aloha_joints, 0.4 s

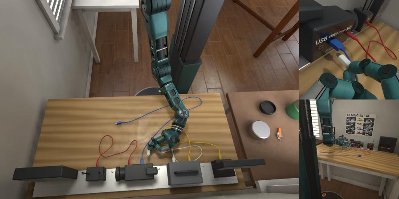R joints -105 13 64 -92 -47 -151, 181 479 62, 91 29 -30, 25 -96 -15, 13, tips 0 29 105, 8 4 149, -6 4 149. Torso joints 725. Base. Camera 255 649 967, -12 -44 -89, -98 20 3
[-1.829, 0.225, 1.118, -1.597, -0.820, -2.640, 0.09, 0.000, 0.029, 0.105, 0.008, 0.004, 0.149, -0.006, 0.004, 0.149, 0.725, 0.000, 0.000, 0.000]

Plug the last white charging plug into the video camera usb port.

[-1.804, 0.239, 1.010, -1.678, -0.730, -2.753, 0.08, 0.000, 0.029, 0.105, -0.004, -0.003, 0.141, 0.008, -0.005, 0.139, 0.725, 0.000, 0.000, 0.000]
